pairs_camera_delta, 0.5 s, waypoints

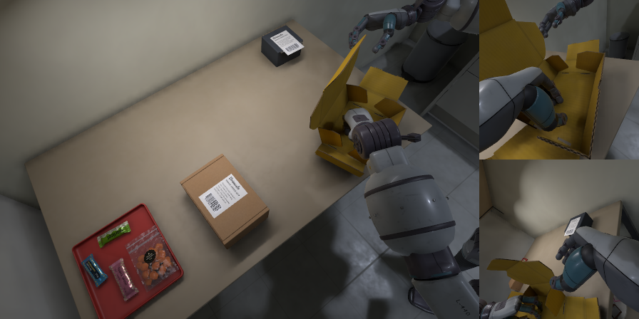R 419 -381 880, -49 86 -15, -82 -40 41, 44, tips 21 23 154, 29 89 155, 6 86 154. L 375 -72 863, 22 38 90, 11 91 -41, 28, tips 23 -32 152, 30 -78 153, 6 -83 153. Base. Camera 776, -4 -45 -89

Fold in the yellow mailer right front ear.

R: position x=-11 y=+11 z=-3 rotation rx=-0.1 ry=+0.1 rz=-0.1 grip=-13 thumb thumb_x=+0 thumb_y=+9 thumb_z=+0 index index_x=+0 index_y=-4 index_z=+0 middle middle_x=+0 middle_y=-2 middle_z=+0 | L: position x=+1 y=+8 z=+16 rotation rx=+0.4 ry=+0.7 rz=-0.3 grip=-15 thumb thumb_x=+0 thumb_y=-6 thumb_z=-1 index index_x=+0 index_y=+0 index_z=+0 middle middle_x=+0 middle_y=+1 middle_z=+1 | base forward=+0 left=+0 turn_left=+0.0
